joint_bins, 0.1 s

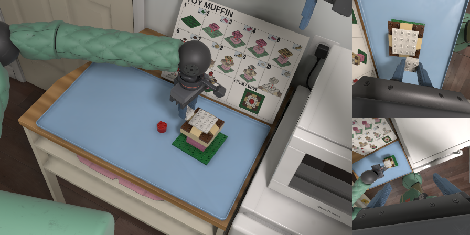R joints 3 137 29 94 143 -109 53, 519 -430 580, 0 0 -100, -48 -88 0, 110. L joints 106 14 -89 103 106 -91 -32, 634 -168 149, 0 1 -100, -85 52 1, 31. Torso joints 447. Camera -105 -216 1079, 60 6 -79, 17 -98 5

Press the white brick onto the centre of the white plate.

128 128 128 128 128 128 128 255 129 123 127 124 128 129 134 43 128
